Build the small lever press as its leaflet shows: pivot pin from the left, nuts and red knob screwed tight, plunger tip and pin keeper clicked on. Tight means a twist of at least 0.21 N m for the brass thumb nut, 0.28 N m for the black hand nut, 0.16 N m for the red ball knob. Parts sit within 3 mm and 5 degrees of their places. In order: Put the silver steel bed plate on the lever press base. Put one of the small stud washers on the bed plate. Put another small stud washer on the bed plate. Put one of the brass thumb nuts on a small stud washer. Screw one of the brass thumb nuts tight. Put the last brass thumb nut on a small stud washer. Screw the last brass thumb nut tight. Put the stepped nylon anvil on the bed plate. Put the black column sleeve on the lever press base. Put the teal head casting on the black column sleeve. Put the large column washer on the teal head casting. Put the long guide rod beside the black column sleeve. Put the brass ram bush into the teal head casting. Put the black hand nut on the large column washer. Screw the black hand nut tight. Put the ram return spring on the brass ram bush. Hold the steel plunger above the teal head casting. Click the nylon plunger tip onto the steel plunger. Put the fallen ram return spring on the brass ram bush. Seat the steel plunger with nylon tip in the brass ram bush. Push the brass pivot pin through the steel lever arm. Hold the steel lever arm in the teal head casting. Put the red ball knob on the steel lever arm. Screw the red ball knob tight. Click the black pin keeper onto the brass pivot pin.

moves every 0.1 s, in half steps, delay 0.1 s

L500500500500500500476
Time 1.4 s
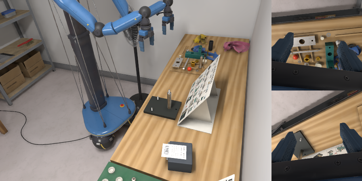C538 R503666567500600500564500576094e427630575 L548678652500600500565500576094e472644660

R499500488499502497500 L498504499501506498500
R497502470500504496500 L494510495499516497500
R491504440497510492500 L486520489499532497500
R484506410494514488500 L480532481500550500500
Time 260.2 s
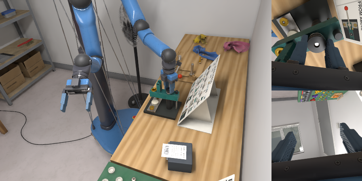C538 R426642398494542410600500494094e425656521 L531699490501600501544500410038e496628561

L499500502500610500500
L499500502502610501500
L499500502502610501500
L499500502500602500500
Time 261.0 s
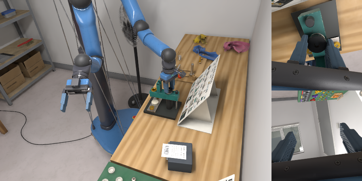C538 R426642398494542410600500494094e425656521 L531699490501600499423500436038e496629562

hold
hold
L499500502500498500510
L499500502500500500506
hold
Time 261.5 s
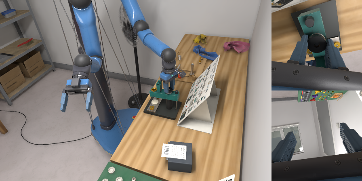C538 R426642398494542410600500494094e425656521 L531699490501600499423500436038e496629562

hold
L500496500
L500486500
L500478500500492500500
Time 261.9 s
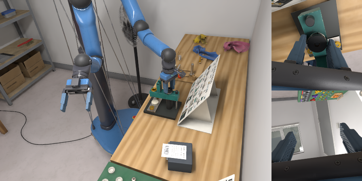C538 R426642398494542410600500494094e425656521 L530699490501600499423500436044e496629562

L501482498500454500500
L500494500500412500500
L500498500500394500500
L500500500502392501500
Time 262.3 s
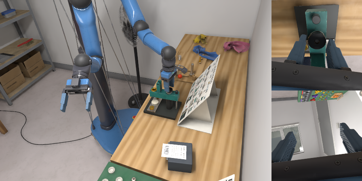C538 R426642398494542410600500494094e425656521 L531696490501600499449500414044e495629562

L500500500503394499500
L500500500501394498500
L500498500501392498500
L500498500500392500500
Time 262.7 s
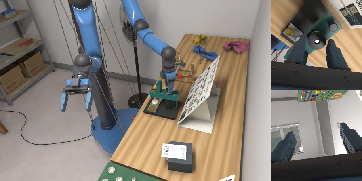C538 R426642398494542410600500494094e425656521 L531696490501600501529501404044e496628561

L500500500500392500500
L500500500501392498500
L500498500501392498500
L499500502501392498500
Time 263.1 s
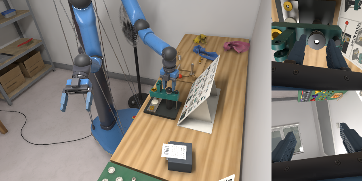C538 R426642398494542410600500494094e425656521 L531696490500600502590501457044e497627560

L499500502501392498500
L500500500500392500500
L500500500498392499500
L500500500501394498500
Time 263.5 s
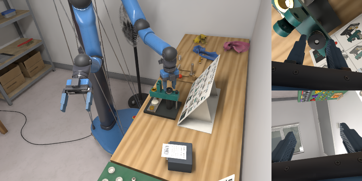C538 R426642398494542410600500494094e425656521 L531696490498600502593501537044e497626560

L499500502501394498500
L500498500501392498500
L500500500500392500500
L500500500498392499500
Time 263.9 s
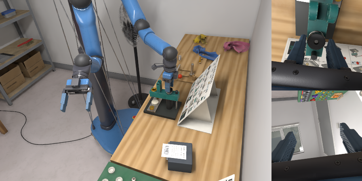C538 R426642398494542410600500494094e425656521 L531696490498600502536499593044e497627560

L499500502501392498500
L500500500501394498500
L501498498501394498500
L500500500501392498500
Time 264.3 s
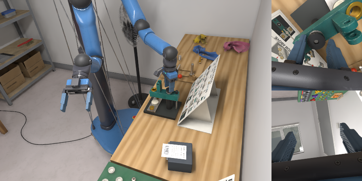C538 R426642398494542410600500494094e425656521 L531696490498600500456499590044e497627561

L500500500501392498500
L498500499499392497500
L498498499499392497500
L499502502501400498500
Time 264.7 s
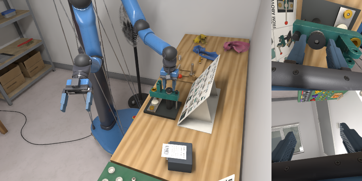C538 R426642398494542410600500494094e425656521 L531696490499600500404499528044e496628561

L499512502501440498500
L500522500500480500500
L500516500
hold
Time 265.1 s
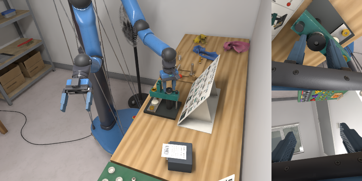C538 R426642398494542410600500494094e425656521 L530699490500600500402500480044e496628561

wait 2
L500500500500500500460
L500500500500500500460
L500500500500500500460
hold
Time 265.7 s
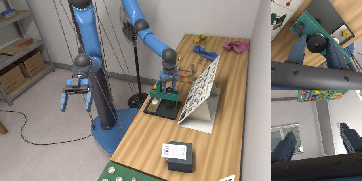C538 R426642398494542410600500494094e425656521 L530699490500600500402500480044e496628561

hold
L498498499500500500490
L498498499500508500490
L498498499500546500490
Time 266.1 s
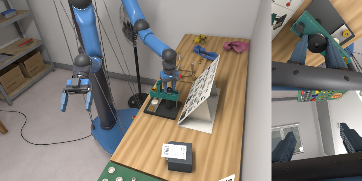C538 R426642398494542410600500494094e425656521 L531699490500600500402500480038e496628561

L497498501500586500500
L499498502500604500500
L499498502500608500500
L499498502500608500500
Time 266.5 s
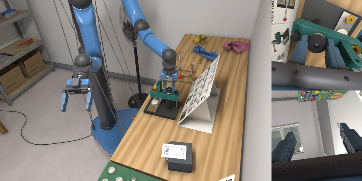C538 R426642398494542410600500494094e425656521 L531699490500600500406500534038e496628561

L499498502502608501500
L499498502502608501500
L499498502502608501500
L499498502502608501500
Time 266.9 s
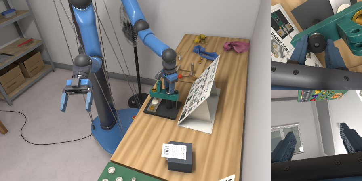C538 R426642398494542410600500494094e425656521 L531699490500600500462500592038e496628561

L499498502502608501500
L499498502502608501500
L499498502502608501500
L499498502502608501500
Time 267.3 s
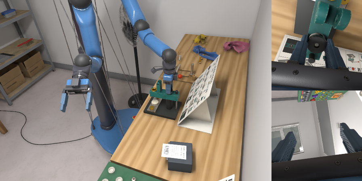C538 R426642398494542410600500494094e425656521 L531699490500600500542501591038e496628561

L499498502503608499500
L499498502501606498500
L500498500500608500500
L500498500501608498500
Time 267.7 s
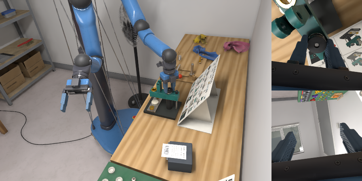C538 R426642398494542410600500494094e425656521 L531699490500600500595500531038e496628561

L500498500501608498500
L500498500500608500500
L500498500500608500500
L500498500501608498500
